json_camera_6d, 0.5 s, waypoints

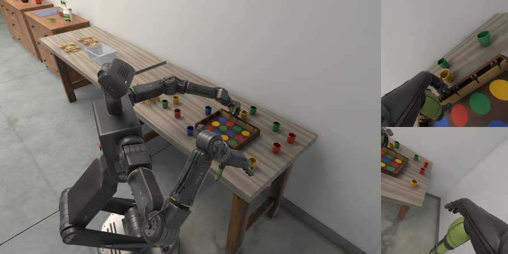R 148 167 955, 0 79 62, 93 -23 30, 96, tips 15 -12 123, 21 106 124, 4 106 125, -13 107 122, -28 104 102. L 268 -70 1633, 6 75 66, -73 48 -49, 20, tips 15 -26 124, 25 -60 125, 6 -61 125, -10 -41 61, -21 -40 55. Base. Camera 1012, 0 -79 -62
{"right": {"position": [0.148, 0.167, 0.955], "rotation": [-0.377, -0.571, 0.729, 0.926, -0.234, 0.296], "gripper": 0.096, "thumb": [0.015, -0.012, 0.123], "index": [0.021, 0.106, 0.124], "middle": [0.004, 0.106, 0.125], "ring": [-0.013, 0.107, 0.122], "little": [-0.028, 0.104, 0.102]}, "left": {"position": [0.268, -0.070, 1.633], "rotation": [0.685, 0.450, -0.573, -0.727, 0.482, -0.490], "gripper": 0.020, "thumb": [0.015, -0.026, 0.124], "index": [0.025, -0.060, 0.125], "middle": [0.006, -0.061, 0.125], "ring": [-0.010, -0.041, 0.061], "little": [-0.021, -0.040, 0.055]}, "base": [0.000, 0.000, 0.000]}

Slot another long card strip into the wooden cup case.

{"right": {"position": [0.148, 0.167, 0.955], "rotation": [-0.377, -0.571, 0.730, 0.926, -0.234, 0.296], "gripper": 0.096, "thumb": [0.015, -0.012, 0.123], "index": [0.021, 0.106, 0.124], "middle": [0.004, 0.106, 0.125], "ring": [-0.013, 0.107, 0.122], "little": [-0.028, 0.104, 0.102]}, "left": {"position": [0.213, -0.127, 1.632], "rotation": [0.685, 0.450, -0.573, -0.727, 0.482, -0.490], "gripper": 0.036, "thumb": [0.015, -0.021, 0.125], "index": [0.024, -0.072, 0.126], "middle": [0.006, -0.072, 0.125], "ring": [-0.010, -0.040, 0.066], "little": [-0.021, -0.040, 0.060]}, "base": [0.000, 0.000, 0.000]}
